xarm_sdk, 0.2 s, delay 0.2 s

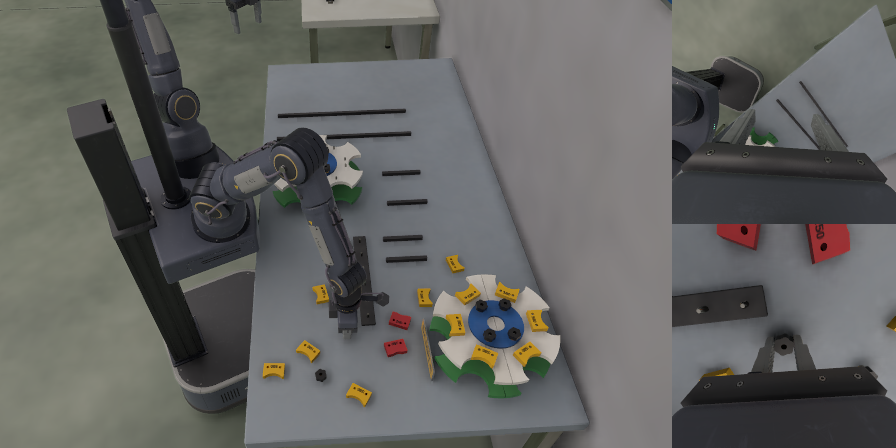R 249 -543 838, 0 0 -100, -42 -91 0, 26. L 365 386 1222, 0 1 -100, 92 39 0, 81. Base. Camera -81 -1185 2036, 29 61 -74, 90 -44 -1
right.set_servo_cartesian([249.5, -542.6, 837.9, -179.9, 0.0, -24.7])
right.set_gripper_position(204)
left.set_servo_cartesian([365.1, 385.8, 1222.3, -180.0, -0.3, 113.1])
left.set_gripper_position(628)
base.move(0.0, 0.0, 0.0)

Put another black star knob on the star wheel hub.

right.set_servo_cartesian([252.0, -533.1, 874.8, -179.9, -0.4, -20.2])
right.set_gripper_position(111)
left.set_servo_cartesian([364.7, 385.3, 1222.5, -180.0, -0.4, 113.1])
base.move(-0.1, 0.1, 0.0)
